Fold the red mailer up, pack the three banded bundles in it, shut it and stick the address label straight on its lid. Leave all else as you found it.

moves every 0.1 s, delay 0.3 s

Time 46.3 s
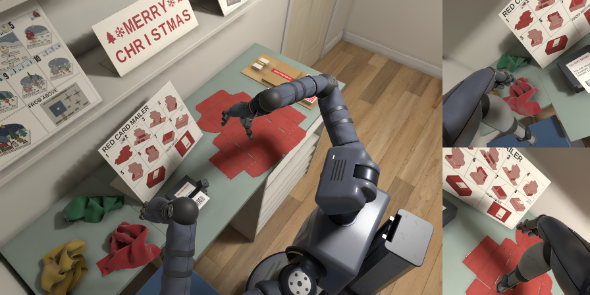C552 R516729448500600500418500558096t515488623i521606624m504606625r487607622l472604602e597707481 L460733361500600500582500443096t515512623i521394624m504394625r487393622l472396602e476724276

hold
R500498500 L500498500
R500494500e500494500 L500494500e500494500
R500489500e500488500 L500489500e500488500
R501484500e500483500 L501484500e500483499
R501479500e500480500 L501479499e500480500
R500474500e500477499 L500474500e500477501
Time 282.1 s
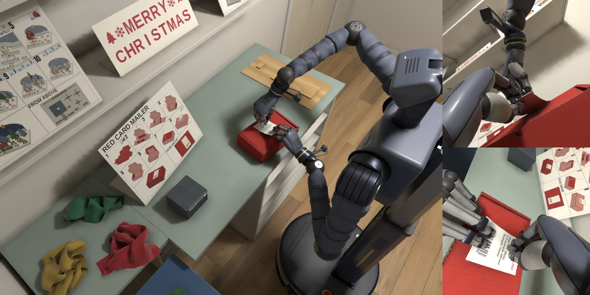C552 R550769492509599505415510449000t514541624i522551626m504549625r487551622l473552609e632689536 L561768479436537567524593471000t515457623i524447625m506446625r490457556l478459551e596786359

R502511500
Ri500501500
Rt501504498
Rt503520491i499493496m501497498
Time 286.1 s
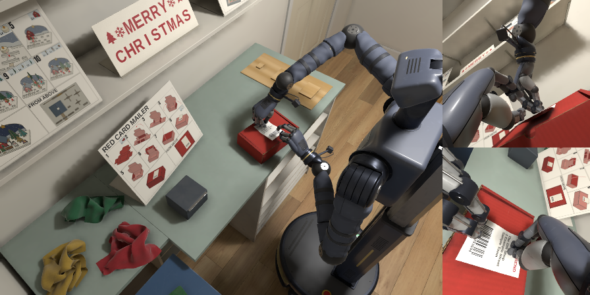C552 R549774492506600506414509449000t513548621i521543623m505549623r487551622l473552609e630692536 L565765474436537567524593472019t515470624i524436625m506435626r490460566l479460560e599785356

Ri498486491
Ri499485491 L498501502
Rt509532479 L497501503
Rm503491497 L496502504
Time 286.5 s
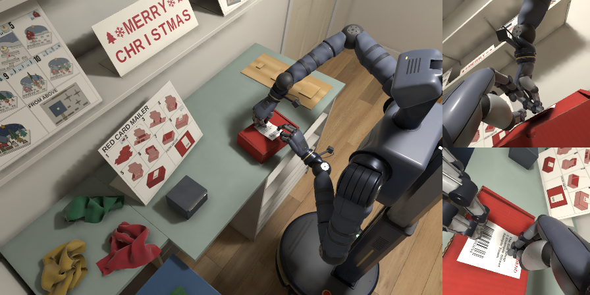C552 R549774491507600505414509449000t512549620i520542622m503548622r487551621l473552609e630692536 L565765474435537567524593472020t515471624i524436625m506435626r490460566l479460560e599785356

L497502504
Rt509532479m502490496
hold
hold
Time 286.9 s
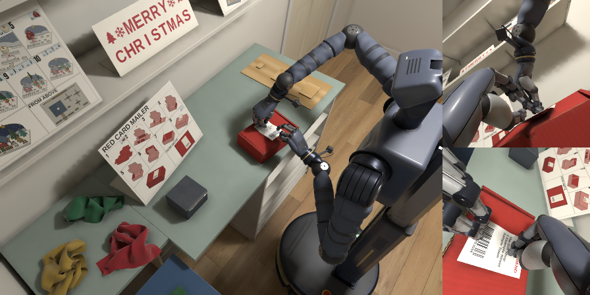C552 R549774492507600506414509449000t513549620i520543622m505549622r487550621l473552609e630692536 L565765475435537567524593472020t515471624i524436625m506435626r490460566l479460560e599785356

L498501502
R503517505 L497501504 B499500501
R501517507 L495501506500501500500 B496500504
R500517510 L494501507 B493500507
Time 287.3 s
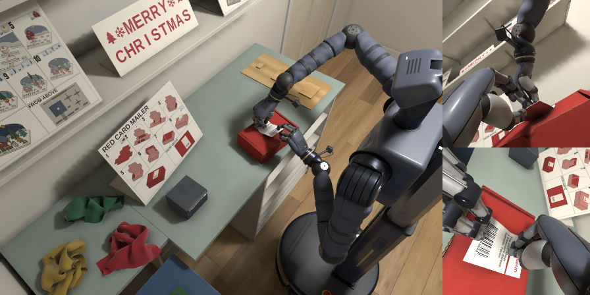C552 R549774492507600506414509449000t512550620i520543622m504549622r487551621l473552609e630692536 L565765475435537567524593472020t515471624i524436625m506435626r490460566l479460560e599786357

R498517511500501498500 L493502509 B491500510
R496517512 L491501511499501500500 B489500512
R495517513499501498500 L490501513499502500500 B487500515
R493517513499502498500 L489502514500502499500 B485500516
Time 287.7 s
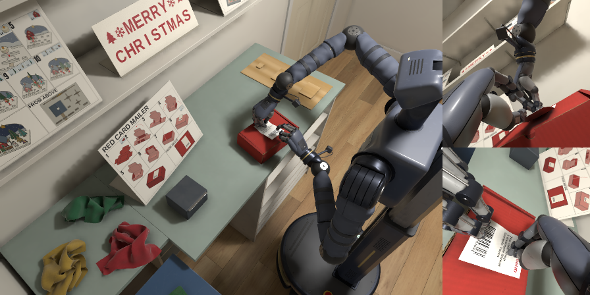C552 R549774492507600506415509448000t512550620i520542622m504549622r487550621l473552609e630693535 L564765475435537567524593472020t515471624i524436625m506435626r490460566l479460560e600786356

R493517513499502498500e498508500 L489502514500502499500 B485500516
R495517514499502498500 L490501515500502500500 B486500515
R497517515499502498500 L492502516500503500500 B487500515
R498517514499502498500 L493501515500503499500 B488500513
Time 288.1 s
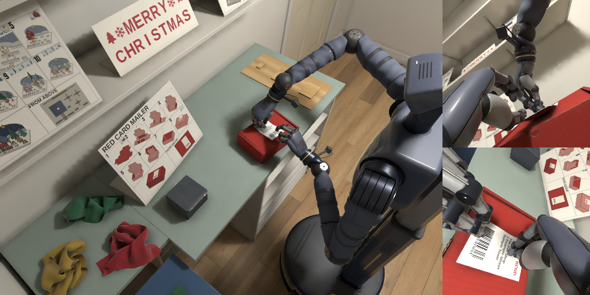C552 R548774491507600506415509447000t512550620i520542622m504548622r487550621l473552609e631695532 L563765473434537565524593472020t515471624i524436625m506435626r490460566l479460560e604787356

R499517513500502498500 L495501514500503499500 B490500510
R501516511500502498500 L497502512 B492500507
R503517509499502498500 L498502510500502500500 B495500505
R505517508 L500501508500502500500
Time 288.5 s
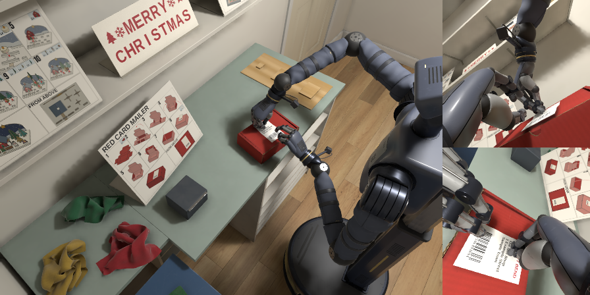C552 R547774490507600506416509447000t512550620i520542622m504549622r487550621l473552609e631696528 L563765473434537565524593472020t515471624i524436625m506435626r490460566l479460560e608787356

R507517507499501498500 L501501506
R508517508 L501502505499501499500e497501502
R508517508500501497500 L500502505
R508517508 L500501504500501500500
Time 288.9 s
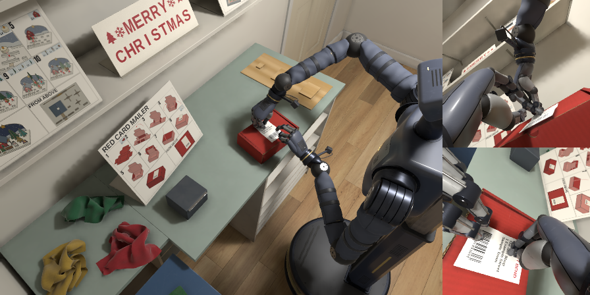C552 R547774490507600505415509448000t512550620i520543622m504549622r487551621l473552609e633696528 L564765474435537566524593472020t515471624i524436625m506435626r490460566l479460560e610787357

hold
hold
hold
R506517506
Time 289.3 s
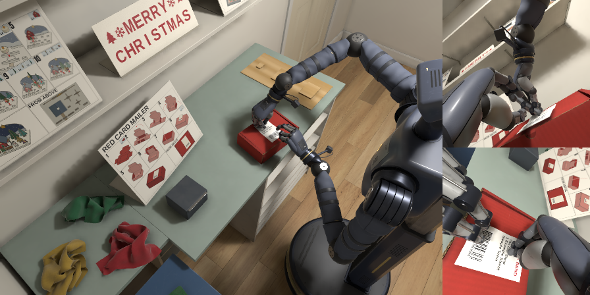C552 R548774491507600505415508449000t512551620i520543622m503550622r487551621l473552609e634697529 L564765475436537567524593471020t515471624i524436625m506435626r490460566l479460560e609787357

hold
R499502503500500500500t507528482i499486492m501490497 L500500501
Rt505522487i500490495m501493499 L506497492498500499500e502500490
R499500503t504515492i501494498m501495500 L512493481497500498500e497498480
R502491501500500498500t503507496i503498500m501498501 L513490473496500496500e498497476
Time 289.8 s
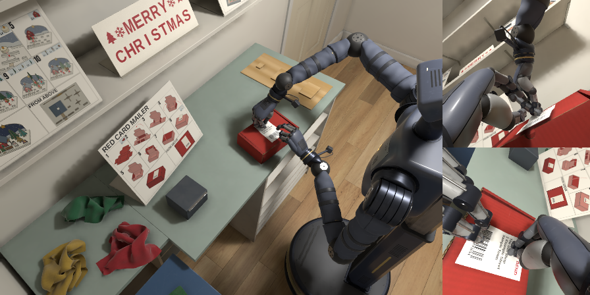C552 R548774491507600505415508449000t512551620i520543622m503550622r487551621l473552609e634697529 L565765475436537567524593472020t515471624i524436625m506435626r490460566l479460560e608787357

R503481499500500497500t501498499i503503501m501499501 L510489472495500495500e502496477
R507481493t499493501i500506502m500501501 L509489473495500495500
R512489487t498494501 L509490476495500496500
R515495483 L506495485
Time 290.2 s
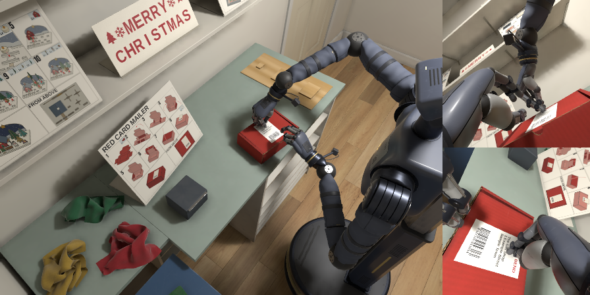C552 R549772492508600505415509449000t514551620i524544623m502550625r487551622l473552609e635696529 L569762468437542566527591468020t515471624i524436625m506435626r490460566l479460560e608787350

R514497484
R509507490t498495501i502505502e502495500
R503516497 L500500501
R500519500 L500500501
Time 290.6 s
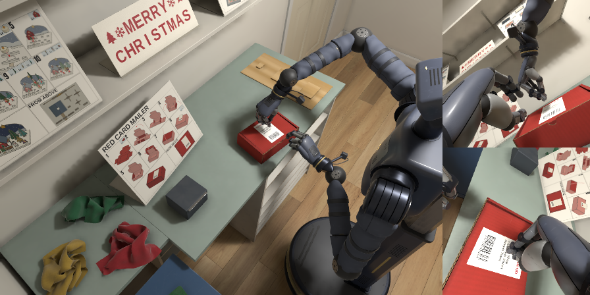C552 R553766487509599505415510449000t513548620i523545624m503549625r487551622l473552609e637691529 L572758458440549563532587462020t515471624i524436625m506435626r490460566l479460560e609785343

R500518501t497495501i502505502
R501512500
R500502500i503505502m500502502
R501491500t496495501
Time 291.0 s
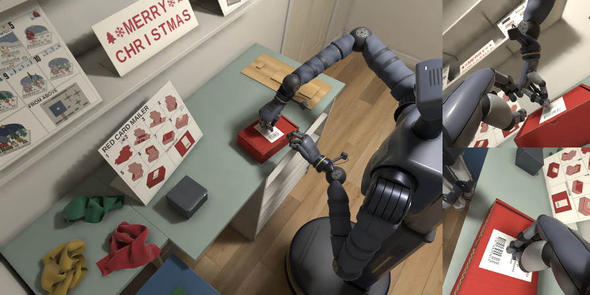C552 R555771484509599505415510449000t513548619i524546624m503549625r487551622l473552609e636691529 L572758458440549563532587462020t515471624i524436625m506435626r490460566l479460560e609785343

R502480498t496495500m499503502
R509479489t496496500e505483499
R517488481i499501500
R513502485t500514494i498493497m501495497
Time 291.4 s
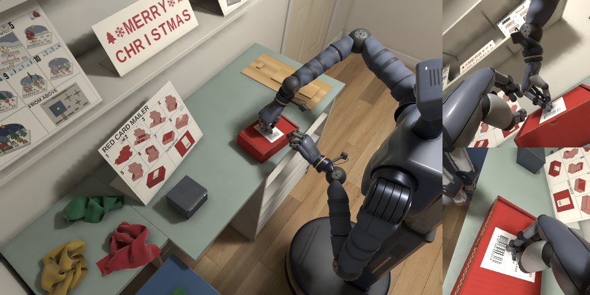C552 R555772484509599505415510449000t513546620i526550626m503549625r487551622l473552609e636692529 L572759458440549563532587462020t515471624i524436625m506435626r490460566l479460560e609785343

R505514494t504529485i496484492m502490494
R500520499t506535479i497482491m502488493
R500519501t505526486i500490495m502488494
R500511500t504516492i501495498m503489495
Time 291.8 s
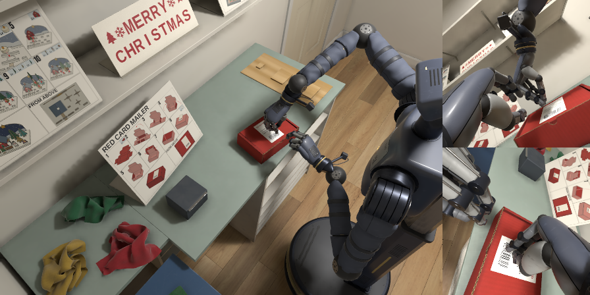C552 R560767479509599505415510449000t510544619i524546624m502552626r487551622l473552609e638687529 L572758458440549563532587462020t515471624i524436625m506435626r490460566l479460560e609785343

Rt503507497i504500500m503491496
Rt502499501i505504502m503493497
Rt501492504i505508503m503495499
Rt499492504m502496499
